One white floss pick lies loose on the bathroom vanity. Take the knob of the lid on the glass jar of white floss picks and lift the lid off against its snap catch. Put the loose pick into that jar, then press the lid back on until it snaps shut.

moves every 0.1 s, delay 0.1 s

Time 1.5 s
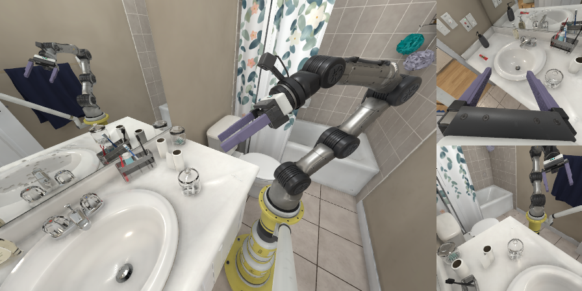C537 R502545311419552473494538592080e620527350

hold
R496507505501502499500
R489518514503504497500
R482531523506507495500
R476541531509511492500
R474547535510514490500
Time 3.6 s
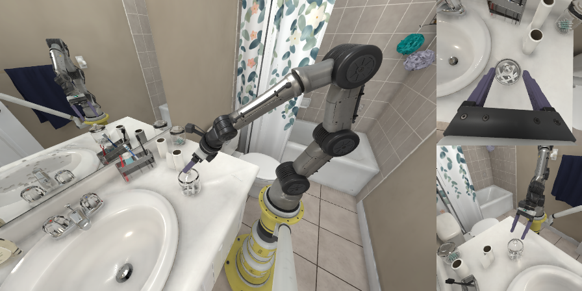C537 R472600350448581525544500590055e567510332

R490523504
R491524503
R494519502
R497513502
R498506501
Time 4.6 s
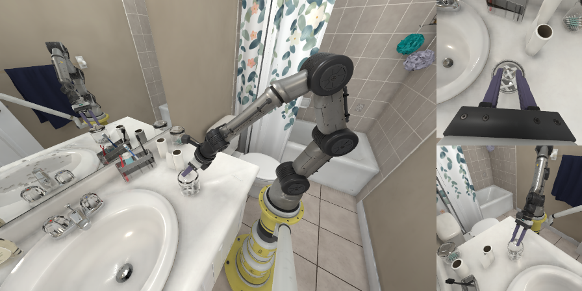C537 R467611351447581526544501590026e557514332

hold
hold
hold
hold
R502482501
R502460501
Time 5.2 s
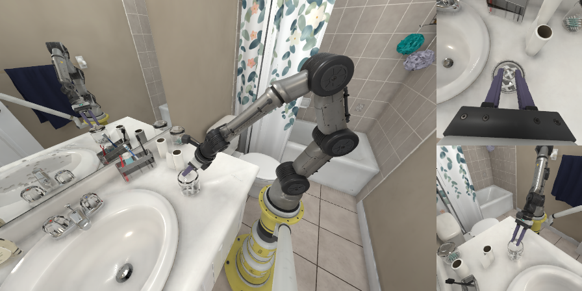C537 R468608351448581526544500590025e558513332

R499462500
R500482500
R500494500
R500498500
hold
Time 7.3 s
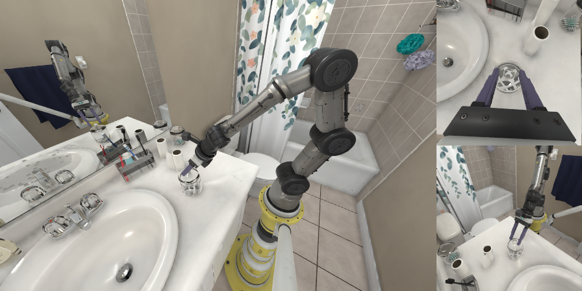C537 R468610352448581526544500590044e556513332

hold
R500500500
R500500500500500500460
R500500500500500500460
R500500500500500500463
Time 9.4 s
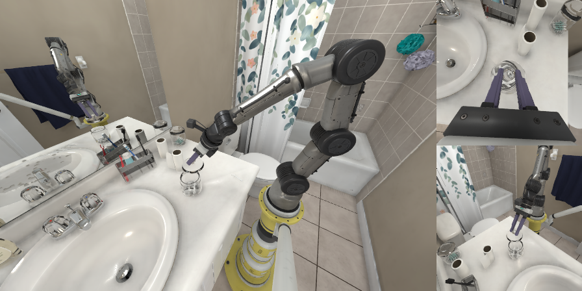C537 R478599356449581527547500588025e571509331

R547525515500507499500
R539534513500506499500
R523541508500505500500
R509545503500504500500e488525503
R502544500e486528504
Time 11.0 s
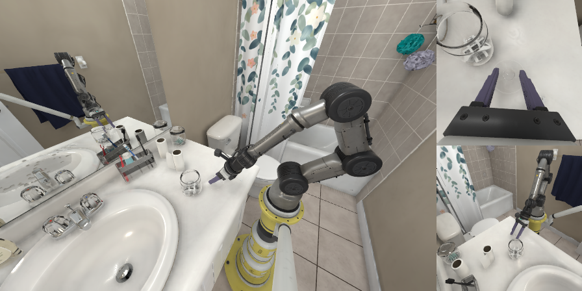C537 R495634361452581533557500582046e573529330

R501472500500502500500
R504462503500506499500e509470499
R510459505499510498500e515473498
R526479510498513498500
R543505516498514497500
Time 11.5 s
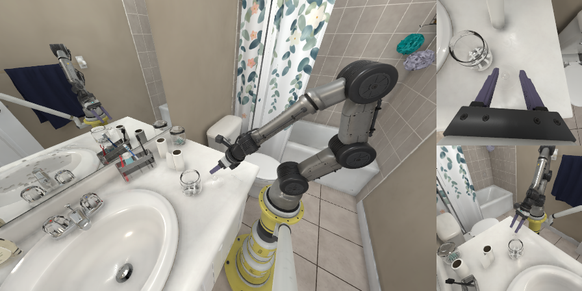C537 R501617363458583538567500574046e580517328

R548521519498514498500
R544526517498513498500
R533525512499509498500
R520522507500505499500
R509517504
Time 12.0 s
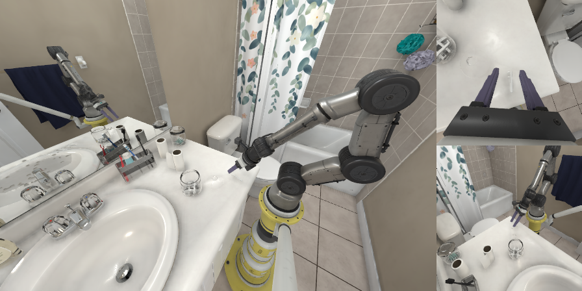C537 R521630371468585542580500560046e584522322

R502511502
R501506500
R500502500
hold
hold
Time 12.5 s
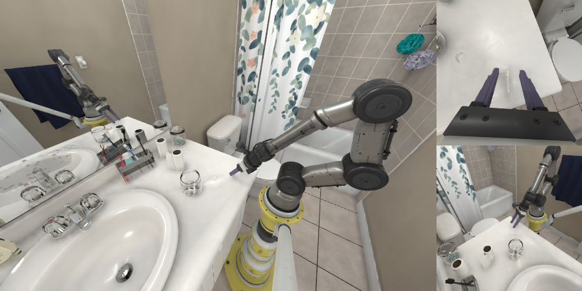C537 R521633371469585543580500559046e584525321

R497506500500494500483
R494513499500489500481
R495514499500491500500
R498510500
R500506500
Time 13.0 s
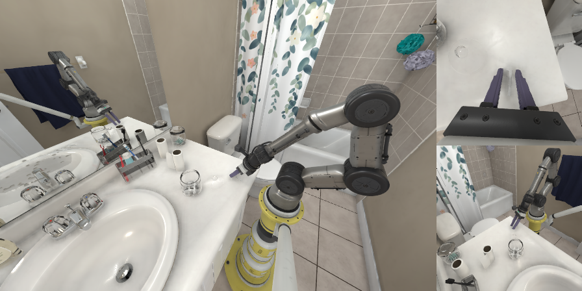C537 R519638371464585539573500568027e580528321

R500502500
hold
R500501500500500500481
hold
hold
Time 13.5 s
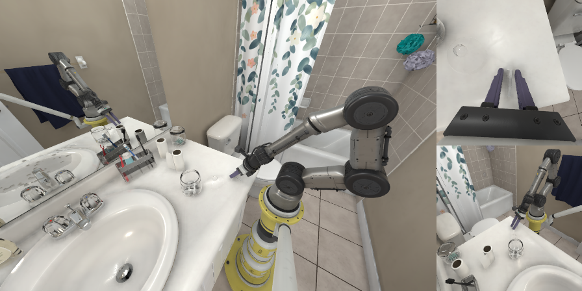C537 R519638371464585539573500568013e581529321

hold
hold
R500501500
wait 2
R496489499
R490478497
R479471493498498498500e490471514
R469468490496496496500e480467518
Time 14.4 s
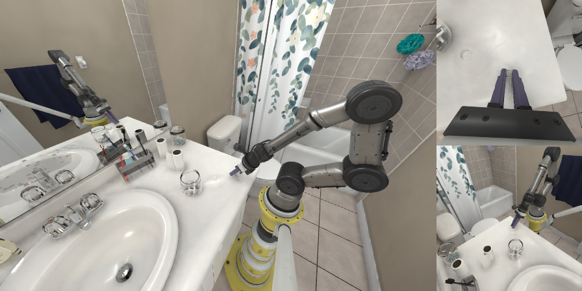C537 R516632370464585538573500568013e579521324

R462470488494495494500e472469519
R457472486493494493492e468476516
R454475484493493493500
R453478484493492493500
R453480483493492492500
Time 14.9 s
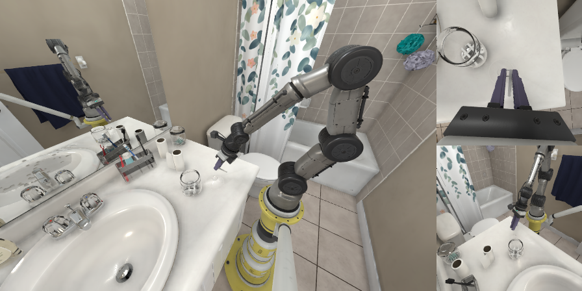C537 R494616363472593525565499576013e562509332

R452482483493492492500
R453487484494493494500
R455493486495495495500
R465501489497497497500
R478508493
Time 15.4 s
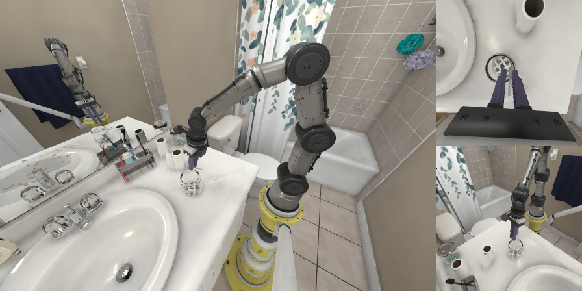C537 R471609355482598512556500583013e544510336

R490511497500500500500
R497511500
hold
R500502500
R500500500
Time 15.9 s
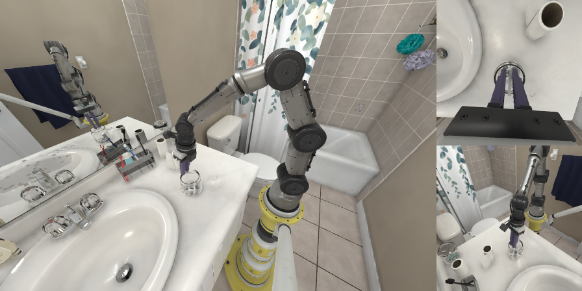C537 R465614353483598511555500584013e536513336

hold
R501500500
R503503500
R506507500
R505514500
R502521500
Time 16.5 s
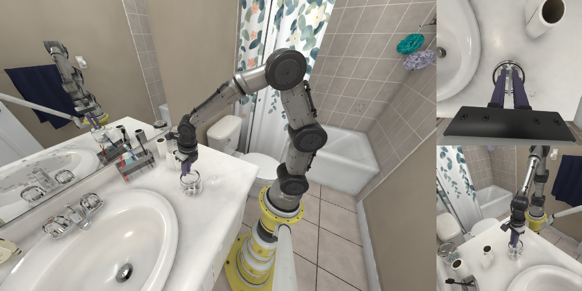C537 R467617353483598511555500584013e536513336

R500526500
R500528500
R500526500
R501520500500500500510
R500511500500500500506
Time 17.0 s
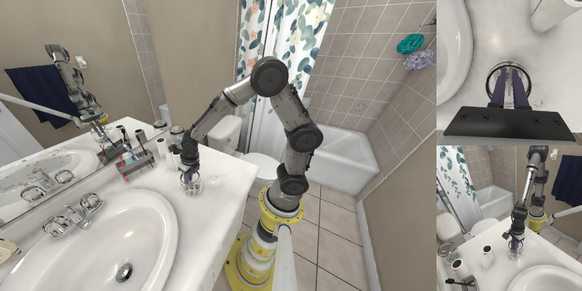C537 R467630353483598512555500584015e528517338

hold
R500500500
hold
hold
R500487500
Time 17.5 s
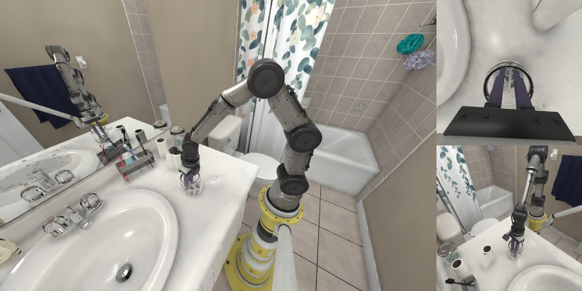C537 R467631353483598511555500584019e527518338

R500473500
R500461500
R503454500500500501500
R518462503503500505500
R535477508507501510519
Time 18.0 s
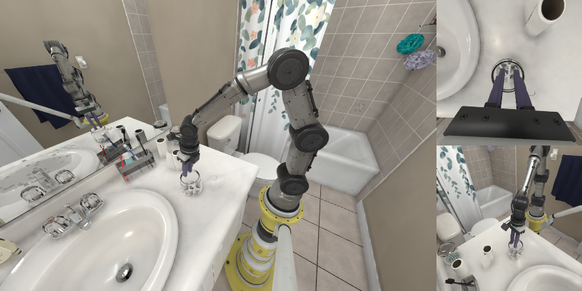C537 R470612354479597513555500584019e543511335

R543496510510501514500
R544510510511501515540
R538516507509501513500
R531518505507501510500
R526519505506501508504
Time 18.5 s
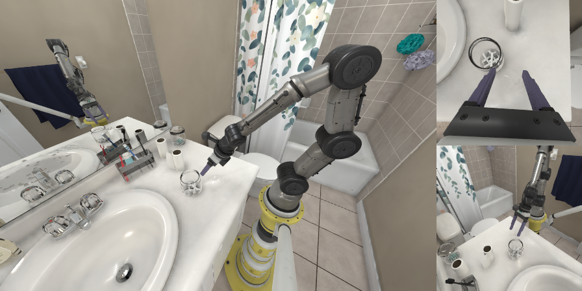C537 R492616358457585529556500583059e571513331

R519519504504500506500
R512519502502500503500
R506515501
R502510500
R501506500
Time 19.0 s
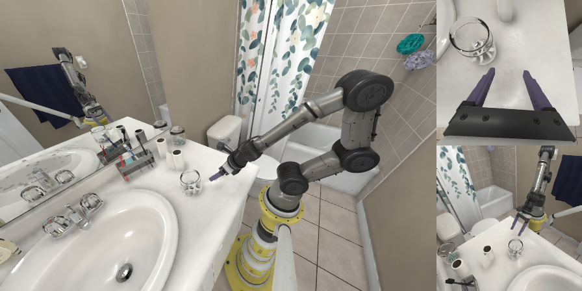C537 R498625359452581533557500582063e579523329

hold
hold
hold
R496510503500500500481
R493520505500500500480
R494520504
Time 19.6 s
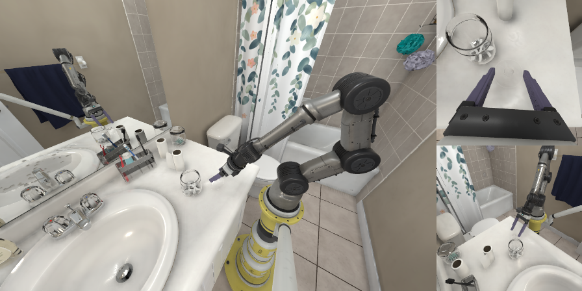C537 R496629360452582533557500582063e576527329

R496514503
R498507502
hold
hold
R500500500500500500460
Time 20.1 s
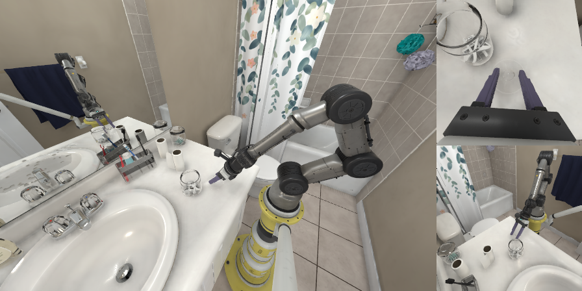C537 R495634361452581533557500582043e574530330

R500500500500500500460
R501501499500500500470
hold
hold
hold
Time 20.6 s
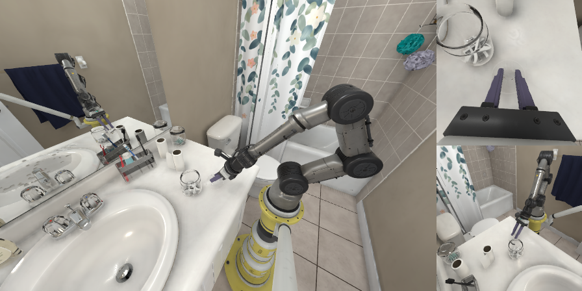C537 R495633361452581533557500582025e575530330

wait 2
R500490500
R500477500
R500466500500498500500
R500461500500497500500e507469497
R498459499500496499500e510471497
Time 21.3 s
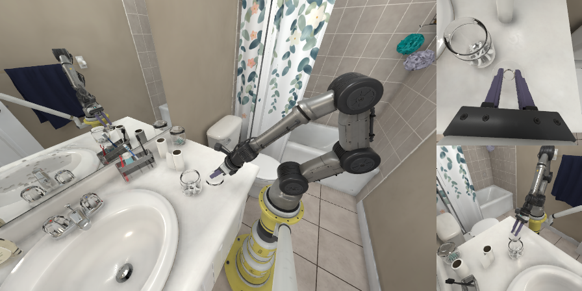C537 R495622361451581532555500584025e577518329

R495458498500496499500e512476496
R489460496500495500500e511484497
R474472491500494500500
R460486485500495500500
R454498483500496500500
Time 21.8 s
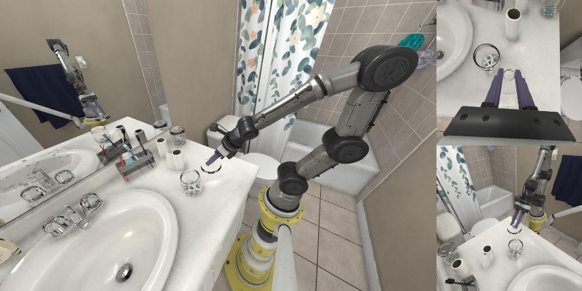C537 R489604359449582528548500588025e579511329

R457505484500497501500
R468510488
R480511492
R491511496
R498509499
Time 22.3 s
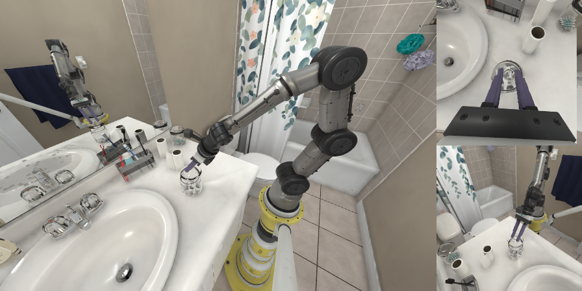C537 R469607351448582526545500590025e559512332

R500505500
hold
hold
hold
R500501500
R500503500
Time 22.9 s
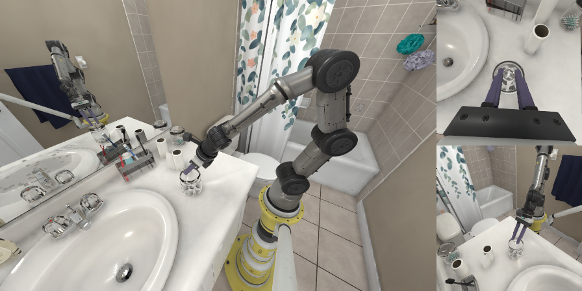C537 R469609351448581526545500590025e559513332

R500504500
R500505500
R500505500
R500505500
R501507500
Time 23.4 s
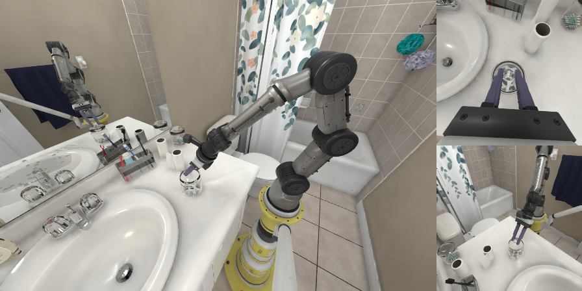C537 R469611351448581526545500590025e558514332

R501507500
R500507500
hold
R501504500
R501501500
R501499500
R500496500
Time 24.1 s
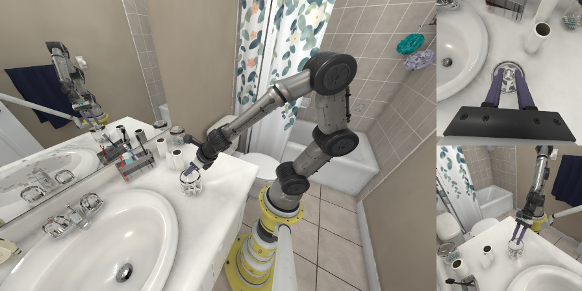C537 R469611351447581526544500590025e558514332

R500495500
R500496500
R500497500
hold
hold
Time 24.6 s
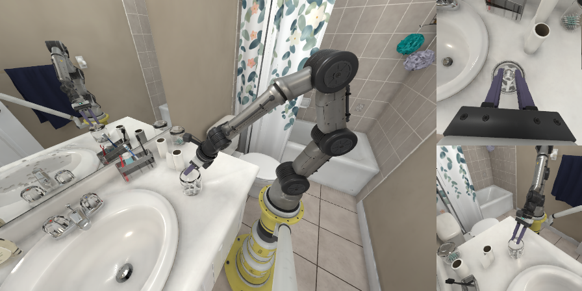C537 R469609351448581526545500590025e558513332

hold
R500502500
R500504500
R500503500
R500502500500500500525
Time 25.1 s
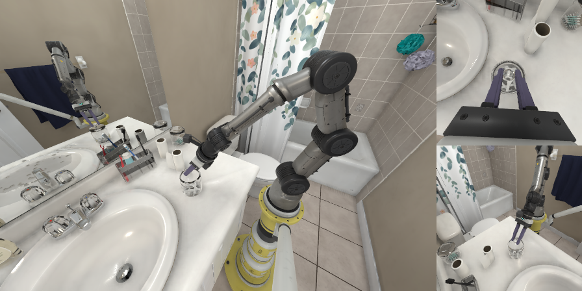C537 R469611351448581526545500590025e558513332

hold
hold
hold
R501498500500500500508
R505486498
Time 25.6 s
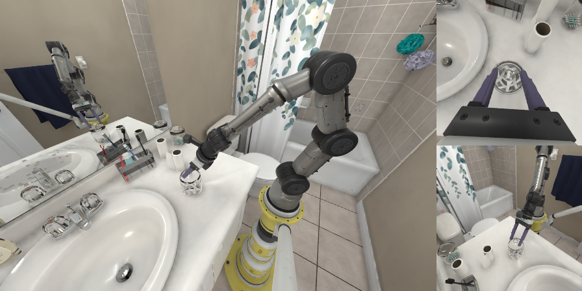C537 R469611351448581526544500590056e558514332

R510471495500500500515
R514456492
R516449491500500499508
R514455493
R510467495
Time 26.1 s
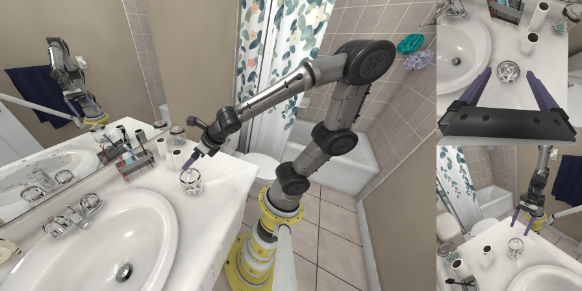C537 R476589348448581526545500590080e576509332

R505483498
hold
R500500500
hold
hold
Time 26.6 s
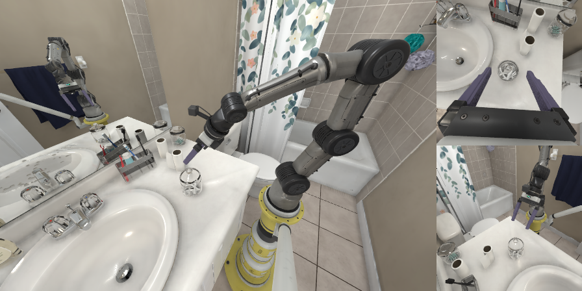C537 R477584347448582526545500590080e579509332

hold
hold
hold
hold
hold
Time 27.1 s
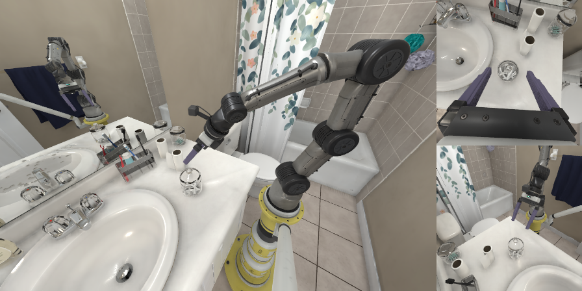C537 R477584347448582526545500590080e579509332

done
